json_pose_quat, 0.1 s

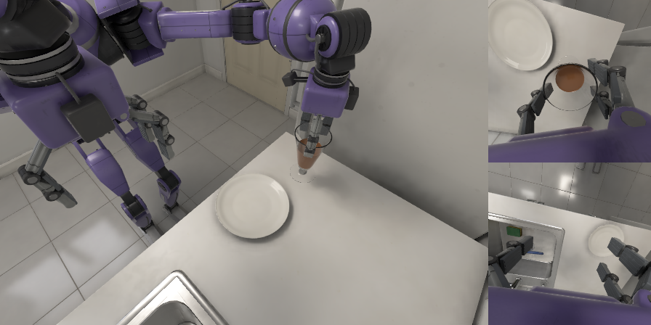R 610 -126 310, 0 0 -100, 0 100 0, 128. L 725 263 169, 0 0 -100, -42 91 0, 81. Camera 898 -156 595, -44 46 -77, 73 68 -1
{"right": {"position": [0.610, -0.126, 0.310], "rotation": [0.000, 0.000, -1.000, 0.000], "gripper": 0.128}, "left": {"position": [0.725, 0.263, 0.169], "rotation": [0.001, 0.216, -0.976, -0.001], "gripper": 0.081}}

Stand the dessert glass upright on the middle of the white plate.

{"right": {"position": [0.609, -0.127, 0.310]}, "left": {"position": [0.714, 0.219, 0.169], "rotation": [0.001, 0.215, -0.977, 0.001], "gripper": 0.074}}
